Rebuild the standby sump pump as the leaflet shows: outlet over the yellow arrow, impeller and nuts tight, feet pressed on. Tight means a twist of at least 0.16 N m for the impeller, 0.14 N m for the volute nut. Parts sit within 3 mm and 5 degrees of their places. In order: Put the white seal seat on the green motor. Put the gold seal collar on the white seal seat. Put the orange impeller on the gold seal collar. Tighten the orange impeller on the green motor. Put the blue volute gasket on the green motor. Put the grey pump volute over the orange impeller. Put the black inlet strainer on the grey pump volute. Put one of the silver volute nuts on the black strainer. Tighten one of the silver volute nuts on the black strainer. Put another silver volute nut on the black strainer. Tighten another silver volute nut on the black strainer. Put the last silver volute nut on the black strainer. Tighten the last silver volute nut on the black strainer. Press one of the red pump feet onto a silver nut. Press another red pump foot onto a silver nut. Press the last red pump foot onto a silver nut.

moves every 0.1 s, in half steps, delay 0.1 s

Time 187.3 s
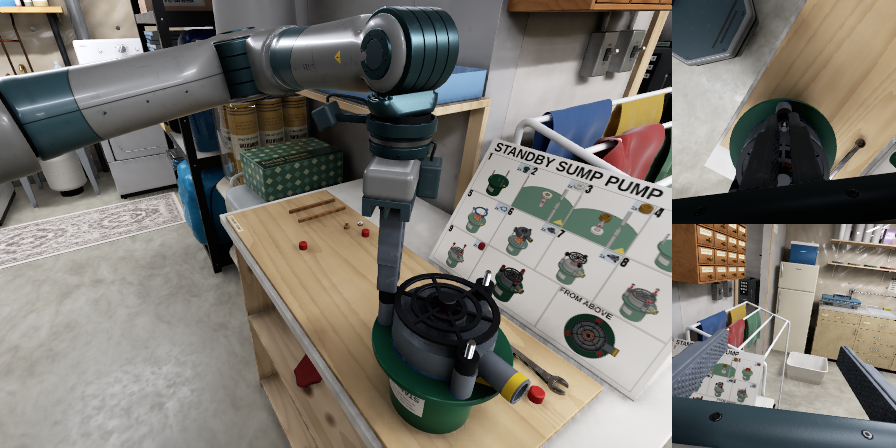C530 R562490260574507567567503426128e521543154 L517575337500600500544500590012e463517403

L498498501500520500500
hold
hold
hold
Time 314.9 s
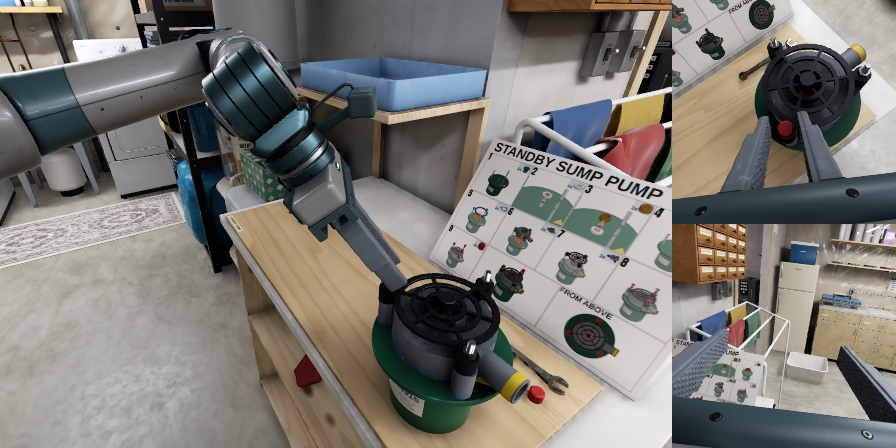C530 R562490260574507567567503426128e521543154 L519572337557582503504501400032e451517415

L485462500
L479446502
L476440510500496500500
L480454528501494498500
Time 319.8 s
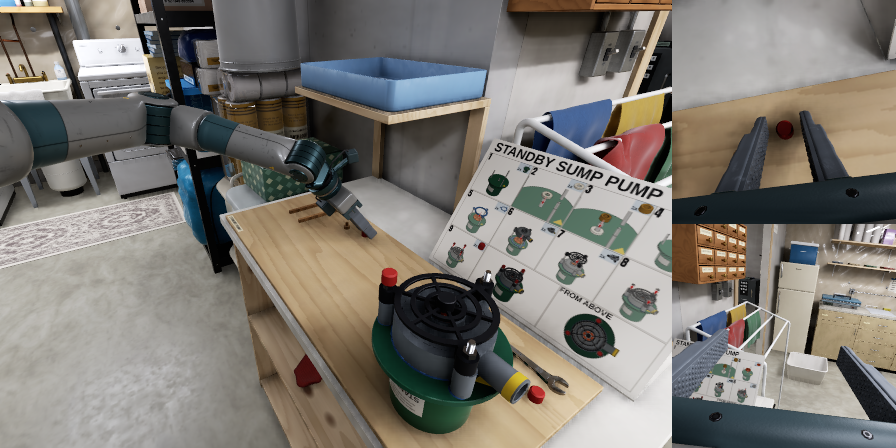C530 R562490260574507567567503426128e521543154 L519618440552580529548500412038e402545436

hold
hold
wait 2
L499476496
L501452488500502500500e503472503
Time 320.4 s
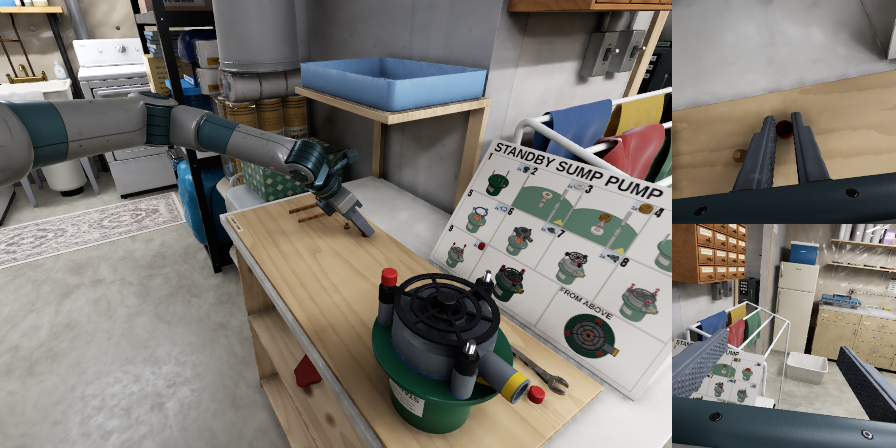C530 R562490260574507567567503426128e521543154 L520618440552580529548501412019e402545436

L510424465500506500500
L519410439500508500500
L528408412500512500500
L533410395500514500500
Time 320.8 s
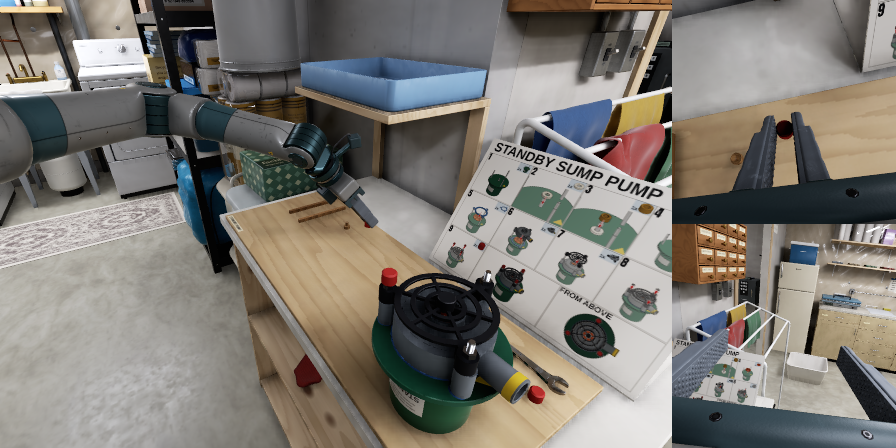C530 R562490260574507567567503426128e521543154 L522605432554580527545501411019e405539437

L536414385498516499500e557462489
L535420381498516499500e562460486
L536424379498518499500
L536428377500518500500
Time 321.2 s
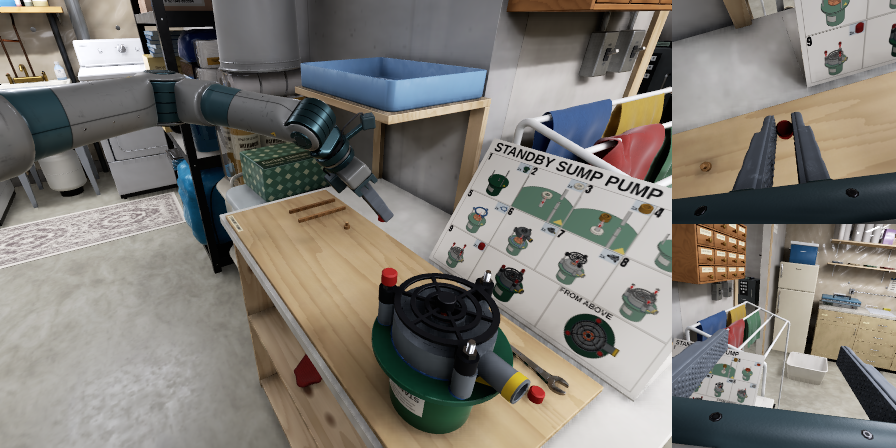C530 R562490260574507567567503426128e521543154 L528591413556580522537500407019e414533435

L537430375500518500500
L537432373500520500500e579464470
L537434373500520500500e580460466
L536436371500520500500e581460462
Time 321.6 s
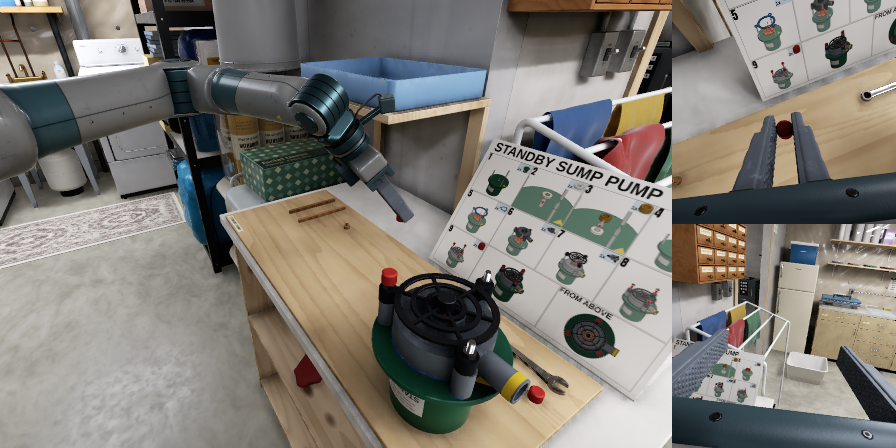C530 R562490260574507567567503426128e521543154 L535580393558580516526500404019e426527431

L536438369498518499500e582464458
L536440369498518499500e584464453
L538442370498518499500
L536448369500518500500
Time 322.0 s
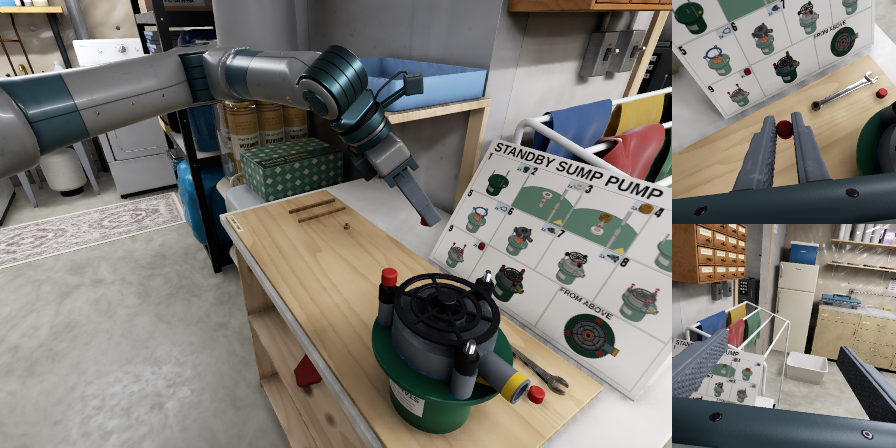C530 R562490260574507567567503426128e520543154 L541571371559580510516500401019e440521423

L537452367500518500500
L537458367498516499500e586474430
L534472377498512499500e579478431
L530488392499510498500
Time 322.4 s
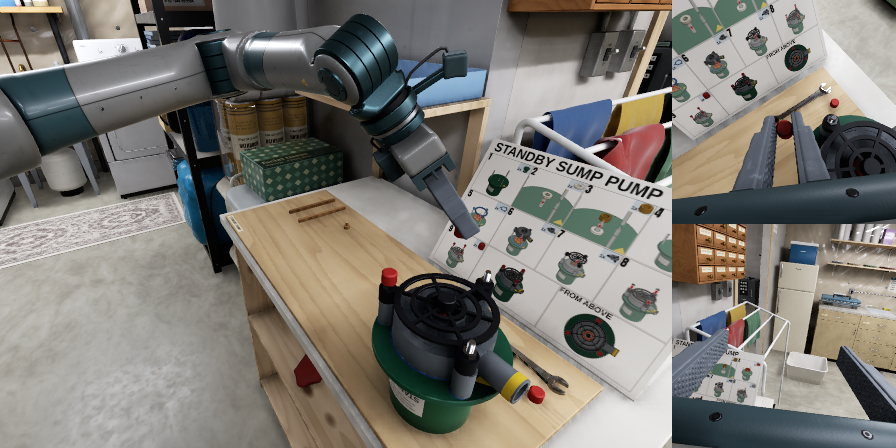C530 R562490259574507567567503426128e520543154 L548564349560580504507500400019e454516412

L521508425
L513522454501504498500
L503522480
hold
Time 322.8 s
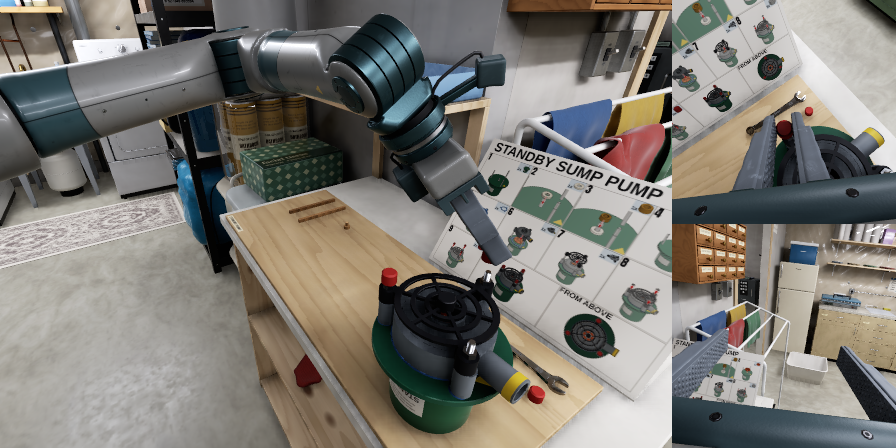C530 R562490259574507567567503426128e521543154 L551566339560580503504500400019e460517406

hold
hold
hold
hold
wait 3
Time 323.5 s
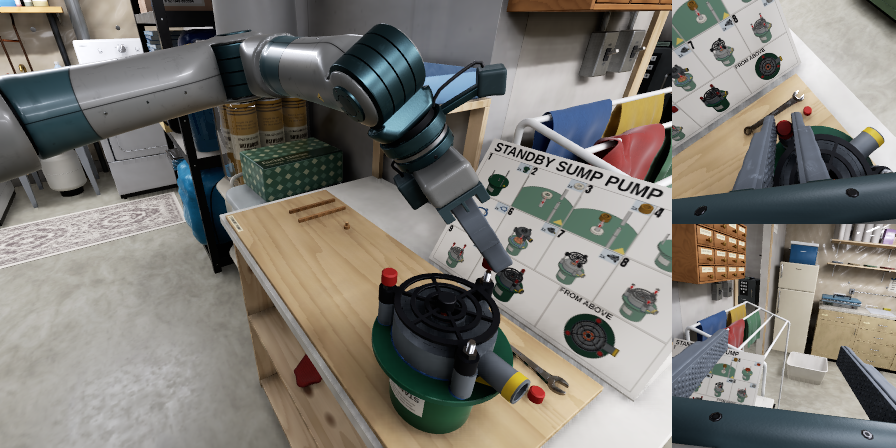C530 R562490259574507567567503426128e521543154 L551567339560580502504500400019e460517406

L496498501
L496502501
L496504501
L498506501499500502500
L498508501
L498508501
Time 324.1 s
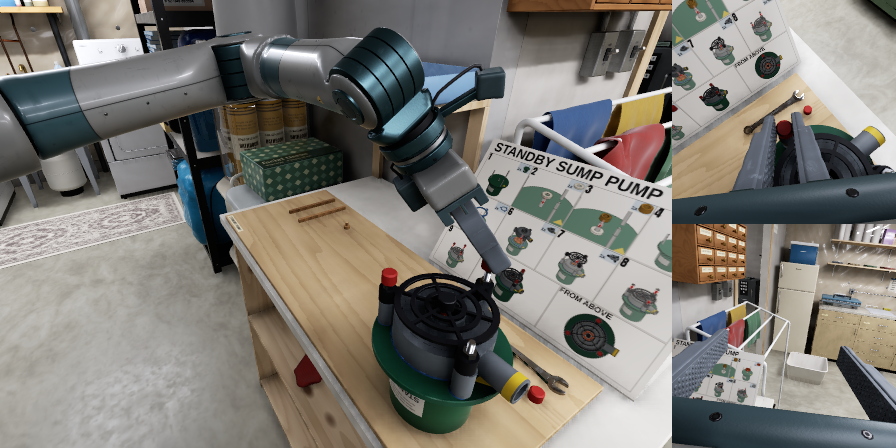C530 R562490260574507567567503426128e521543154 L551568339560580502504500400019e460518406

L496510501
L496510501
L496512501
L498512501
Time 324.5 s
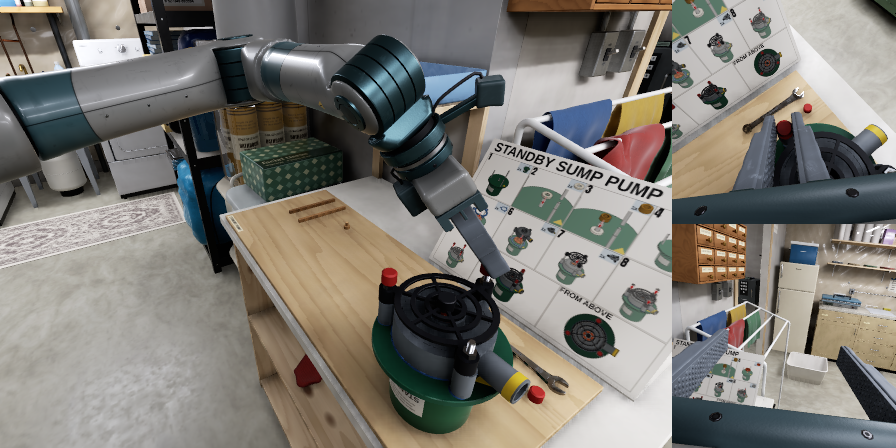C530 R562490259574507567567503426128e521543154 L551570339559580502504500400019e461519406

L498512501
L498510501
L498510501
L496514501
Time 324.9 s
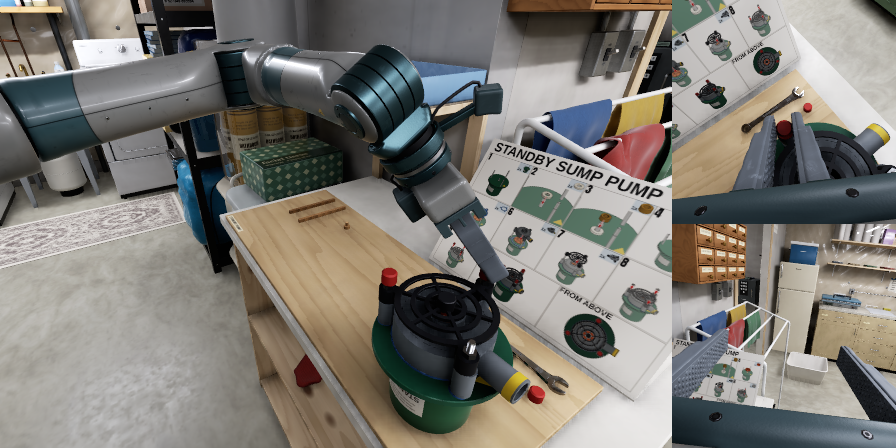C530 R562490259574507567567503426128e521543154 L551571339560580502504500400019e461520406

L496518501
L496522501
L496526501
L496528501
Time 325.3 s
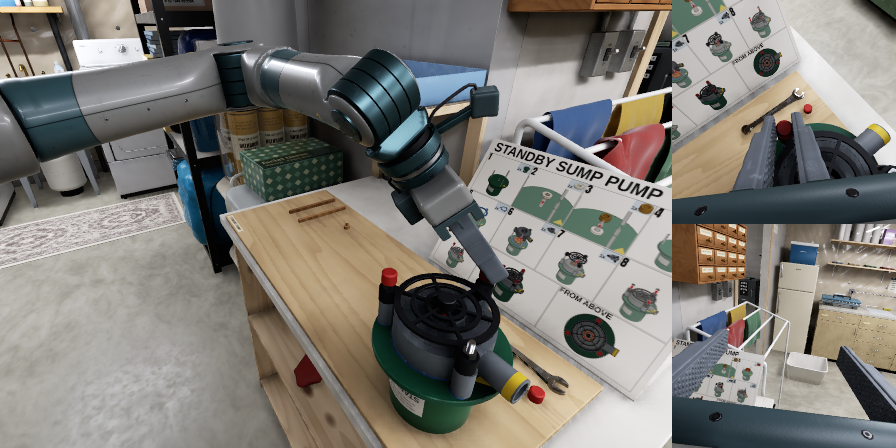C530 R562490259574507567567503426128e521543154 L551572339561579502504500400019e460521406

L498530501
L499500502500500500500
L498500501499500502500
hold
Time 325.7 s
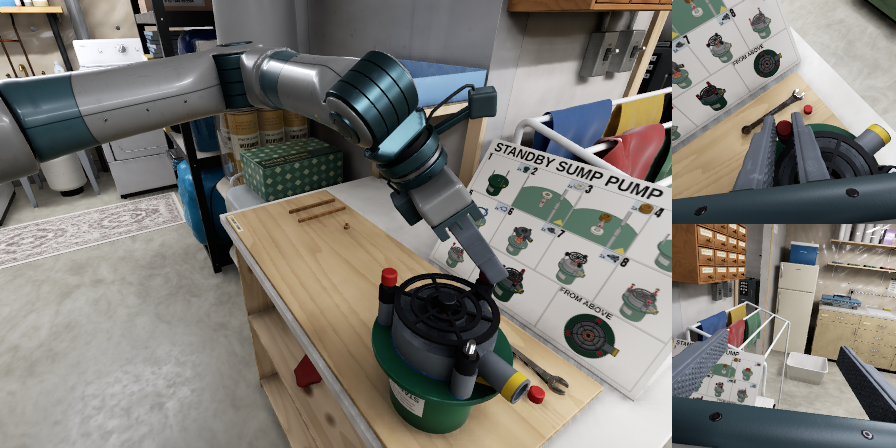C530 R562490259574507567567503426128e521543154 L551572339561579502504500400019e460521406

L498500501499500502500
hold
hold
L496498501499500502500
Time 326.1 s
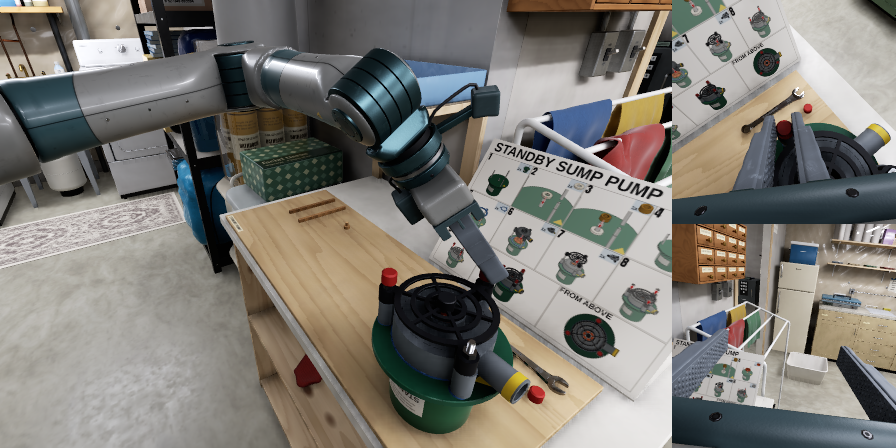C530 R562490259574507567567503426128e521543154 L551572339561580502504500400019e461521406

L496496501
L496494501
L496492501
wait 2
L496498501
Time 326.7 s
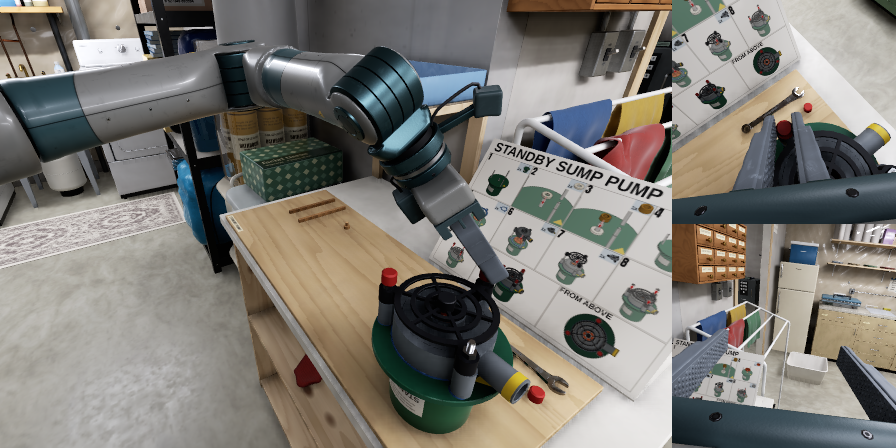C530 R563490259574507567567503426128e521543154 L551572339560580502504500400019e461521406

hold
hold
L496498501500500500500
L496496501500500500513
L496494501
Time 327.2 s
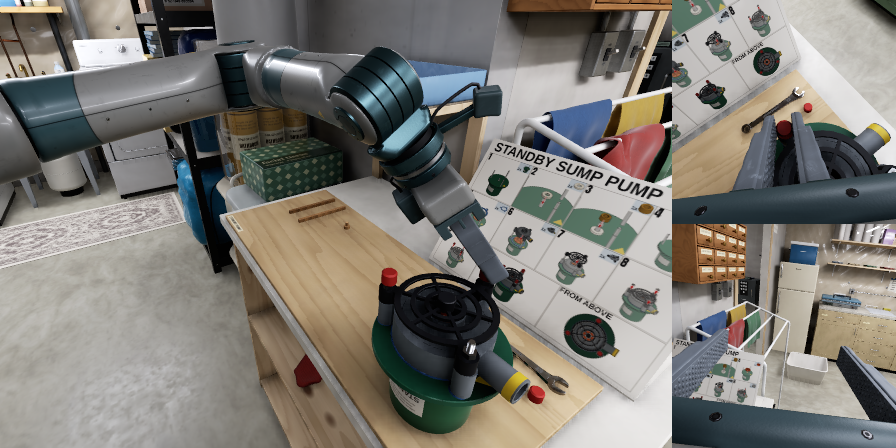C530 R562490259574507567567503426128e521543154 L551572339560580503504500400031e461521406

L496492501
hold
L496490501
L492478500
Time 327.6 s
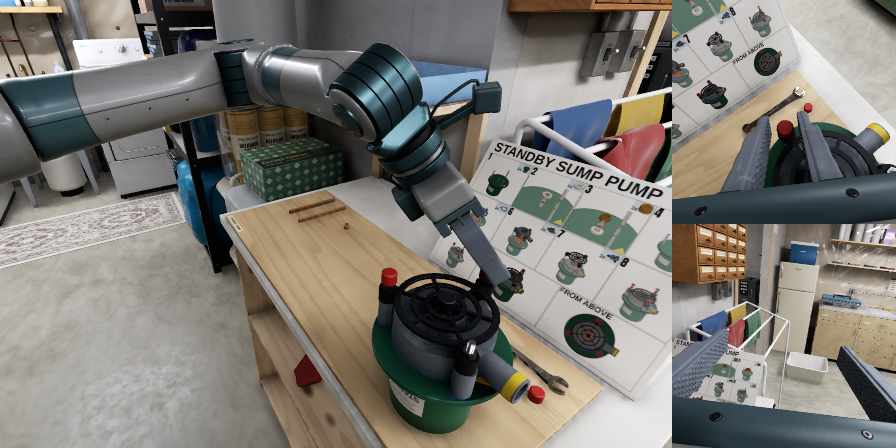C530 R562490260574507567567503426128e521543154 L551571339560580503504500400032e461520406

L494468500499500502500
L510470501499500504500
L537486502500500508500
L570512503500502516500
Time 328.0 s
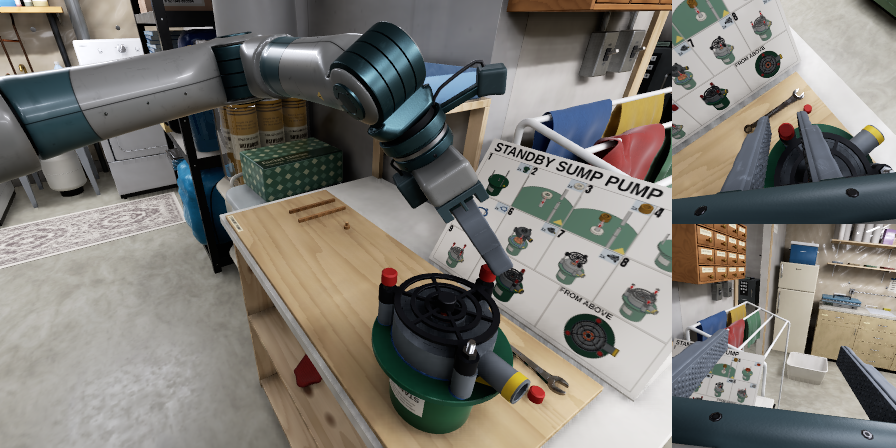C530 R562490260574507567567503426128e521543154 L552567339558581502504500400032e461518405

L595534502498504522506
L603558502498504529500
L599578496499504533500
L581596491501504535500
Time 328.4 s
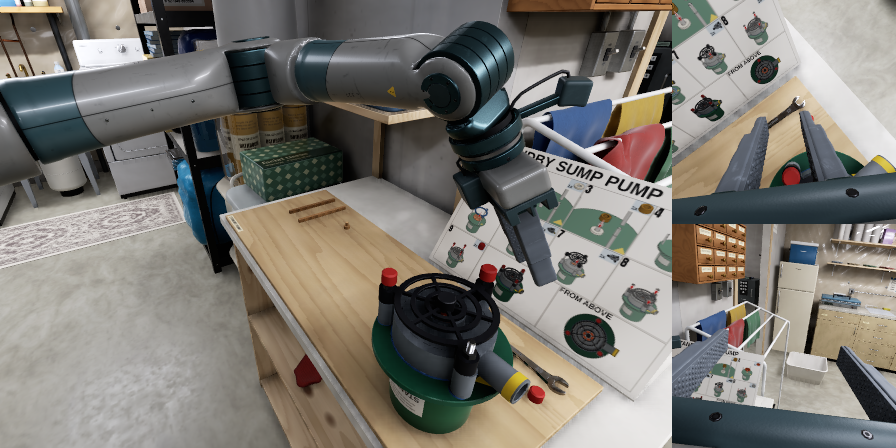C530 R563490259574507567567503425128e521543154 L568575339545589501502500400038e472521392

L559608481501504535500
L531618471499506533500
L505622460500504529500
L480618453501504525500
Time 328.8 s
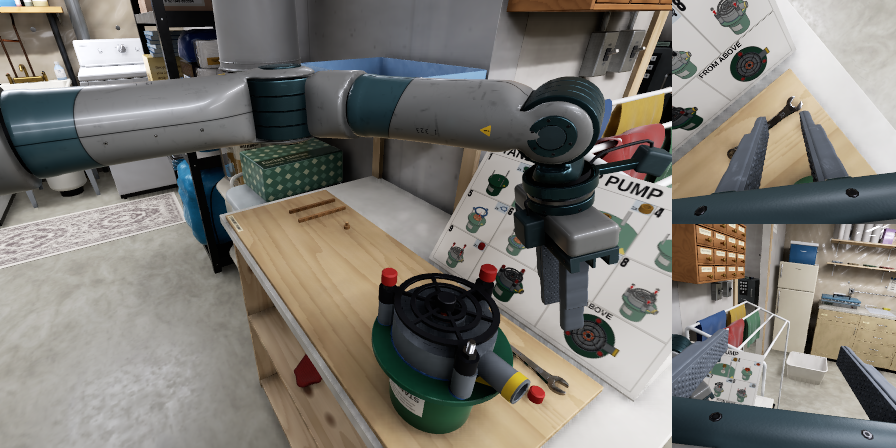C530 R563490259574507567567503425128e521543154 L576593335526597499499499400038e482529374

L468606452501502519500
L469582462501502511500
L477558477
L486532490
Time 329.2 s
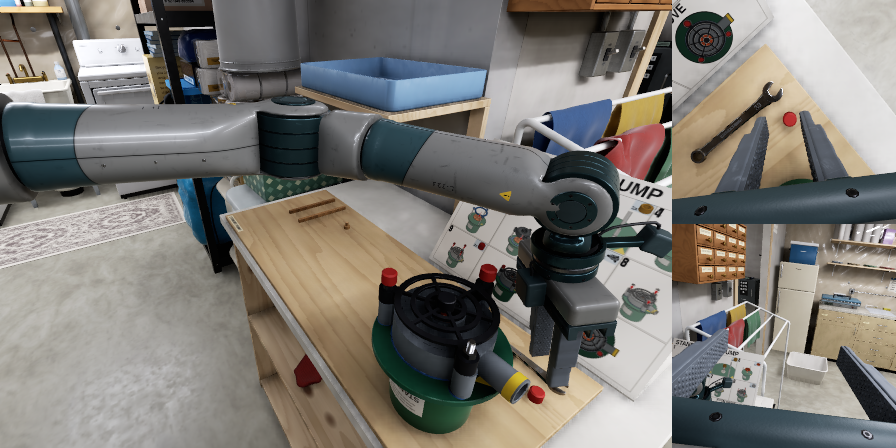C530 R562490259574507567567503426128e521543154 L572609328517599500498500400038e484537368

L493512496
hold
hold
hold
L500510500
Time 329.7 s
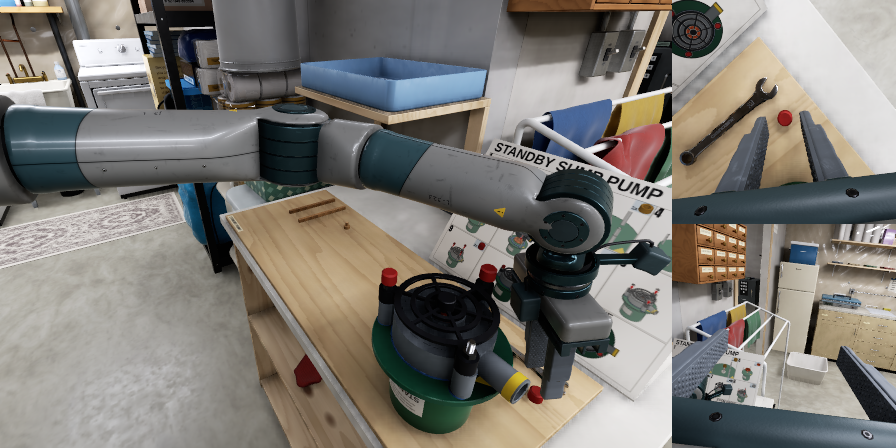C530 R562490259574507567567503426128e521543154 L572611327517598500498500400038e484538368

L502522499
L502534499
L500536500
L499532502
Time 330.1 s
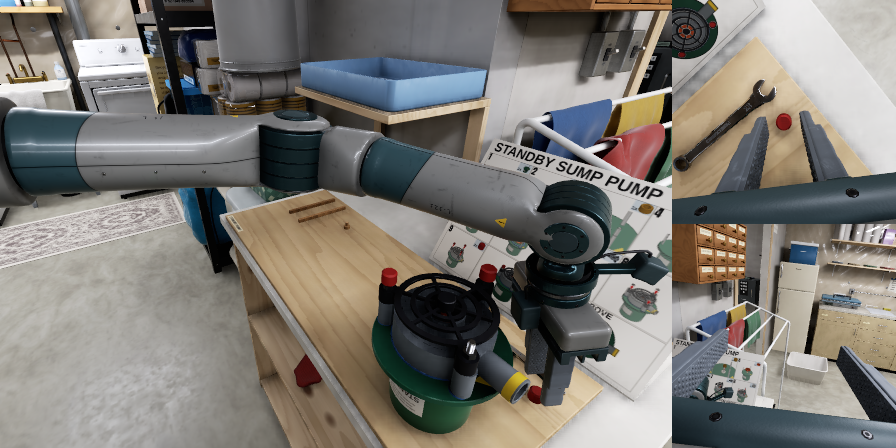C530 R562490259574507567567503426128e521543154 L572616327517599499498500400038e485541366

L499528502500500500500
hold
L498508499
hold
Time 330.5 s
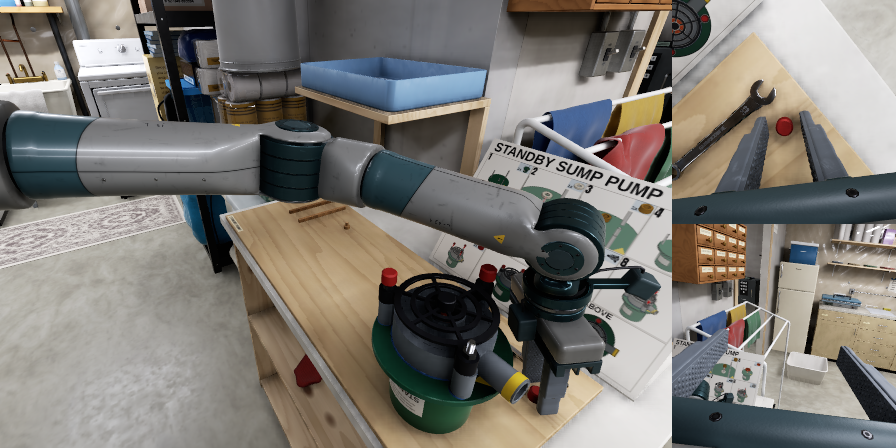C530 R562490259574507567567503426128e521543154 L573619327517599499498500400038e485543365

L496498499500500500462
hold
hold
hold
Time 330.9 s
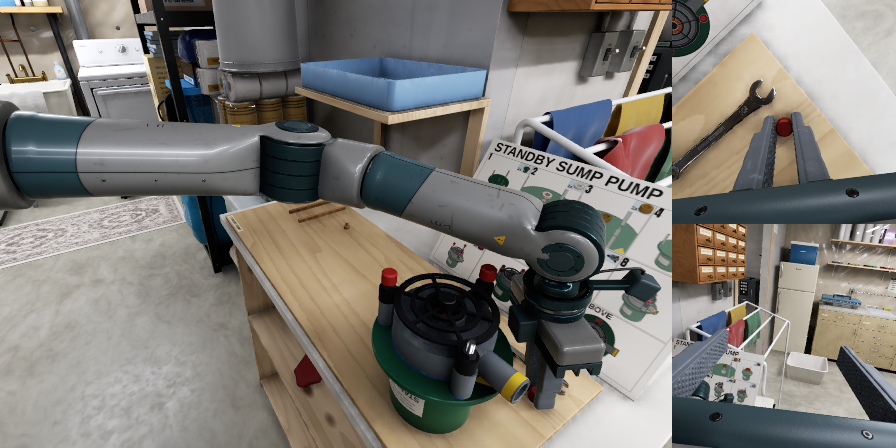C530 R562490259574507567567503426128e521543154 L573620327517599499498500400018e485543365

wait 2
L496478499
L495454496
L485422487501502498500
L473402476500504500500
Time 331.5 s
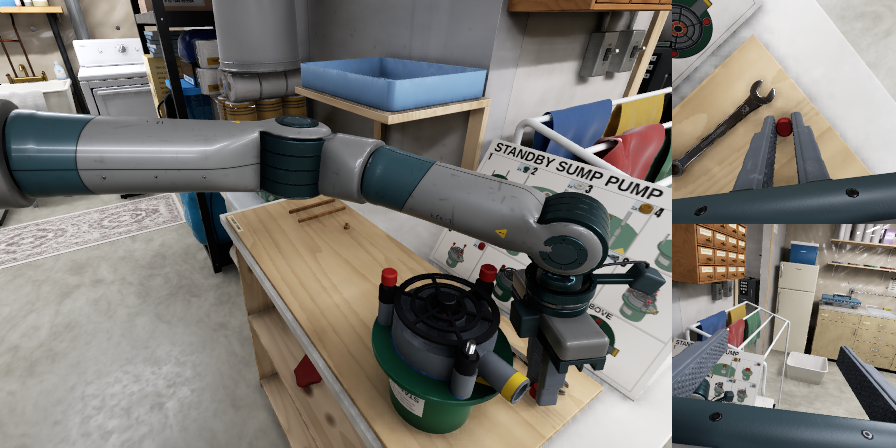C530 R562490259574507567567503426128e521543154 L572614326517599499498500400018e485540366

L464388467500506500500
L458384463500506500500
L454382464500506500500
L448382469500508500500
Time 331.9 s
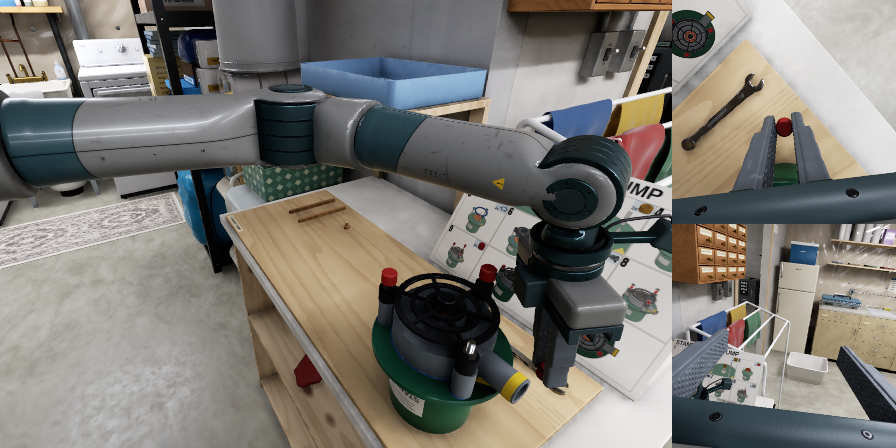C530 R562490259574507567567503426128e521543154 L566596321518598499495500400018e484529370

L442384471499508502500
L435386472499508502500
L426392473499508502500
L418400473
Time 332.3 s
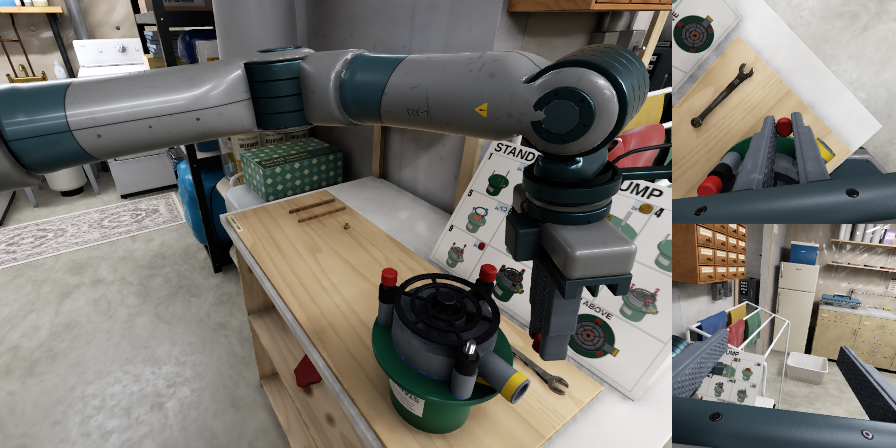C530 R562490259574507567567503426128e521543154 L557577316518598499490501400018e482518374

L408414474499506502500
L401434475499506502500
L408462479
L420488482499504502500
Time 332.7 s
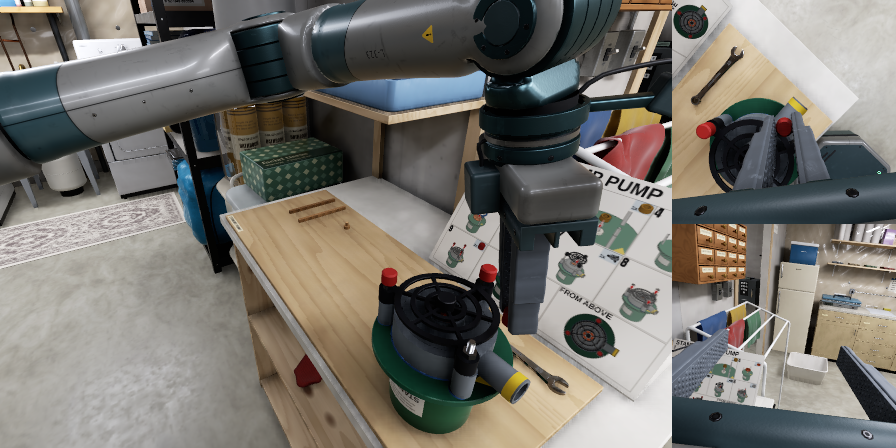C530 R562490259574507567567503426128e521543154 L542565312518598498487501401018e478511380

L445514489
L467526493
L484524498
hold
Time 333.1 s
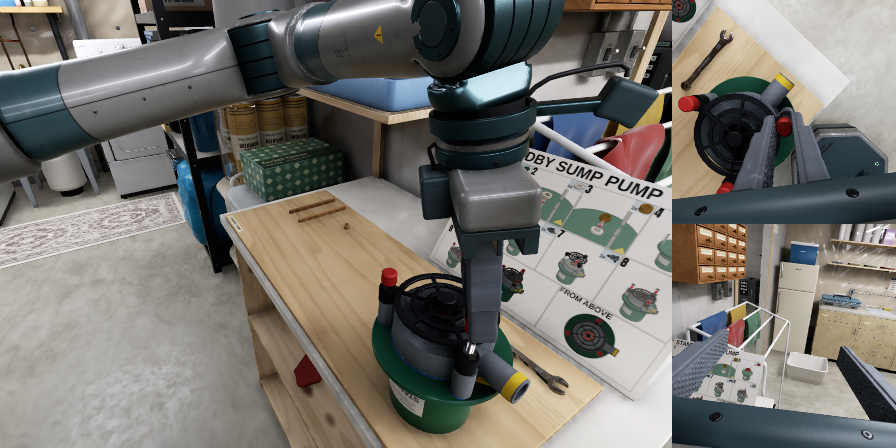C530 R562490259574507567567503426128e521543154 L535568310517598498486500401018e477512382

hold
hold
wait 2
L498500501
L498504501
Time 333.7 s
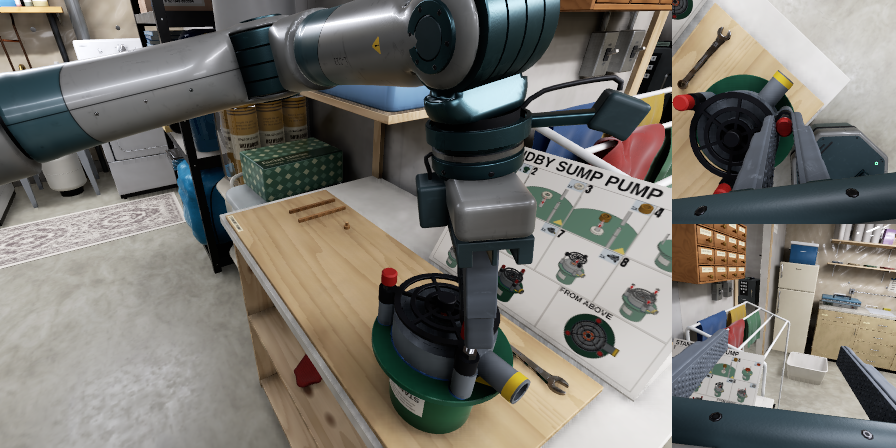C530 R562490259574507567567503426128e521543154 L535569310517598498486500401018e477513382

L498508499
L498510499
L498510499
L498512501
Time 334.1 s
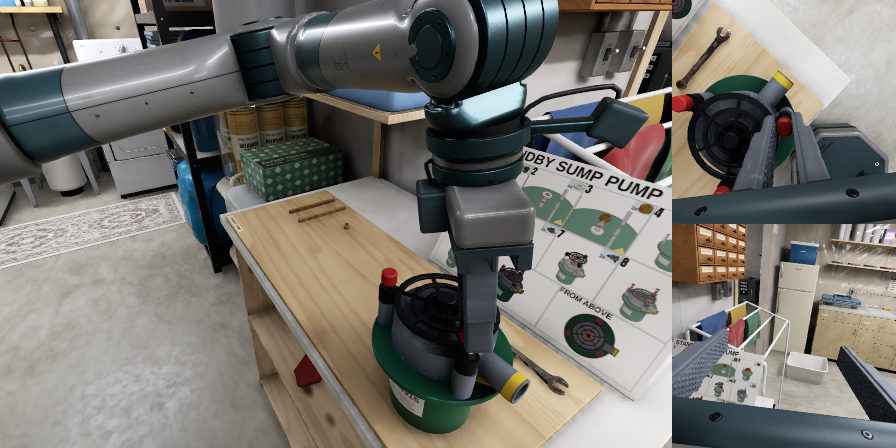C530 R562490259574507567567503426128e521543154 L535571310517598498486500401018e477514382

L496512501
L496512501
L496516501
L496520501
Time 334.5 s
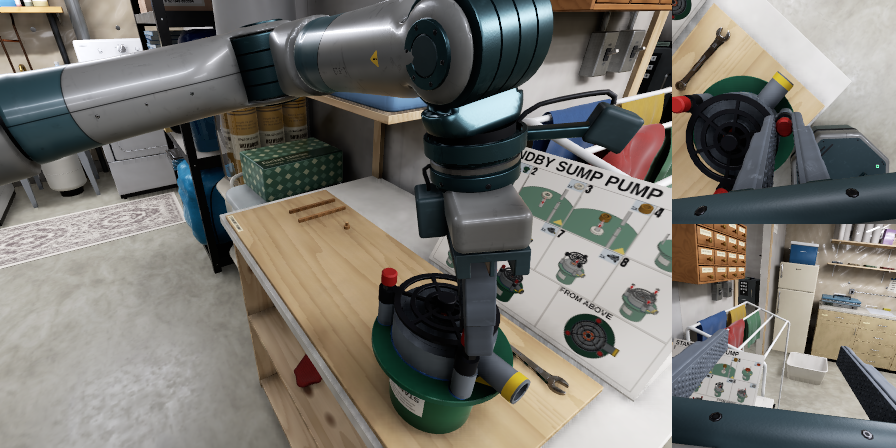C530 R562490259574507567567503426128e521543154 L535571310519598498486500401018e477514383

L495524503
L495520503
L495516503
L495522503
